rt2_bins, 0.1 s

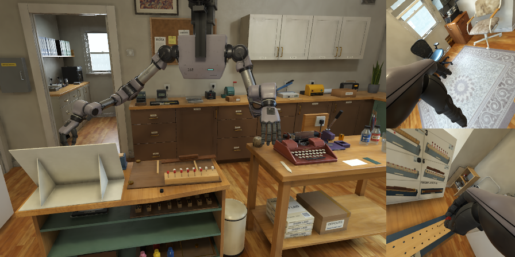R 470 -664 1011, 0 1 -100, 87 -49 -1, 3, tips 15 38 124, 21 58 126, 5 54 125, -12 43 56, -28 40 51. L 488 351 1126, 0 0 -100, -100 0 0, 96, tips 15 12 123, 26 -105 124, 5 -106 125, -16 -106 122, -40 -102 103. Base. Camera 1509 220 1478, -94 -18 -30, -19 98 -1

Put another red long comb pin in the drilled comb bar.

0 128 128 127 128 128 128 255 128 128 128 128 128 128 128 128 128 128 128 128 128 128 128 128 128 128 128 128 128 0 128 128 128 128 128 128 128 128 128 128 128 128 128 128 128 128 128 128
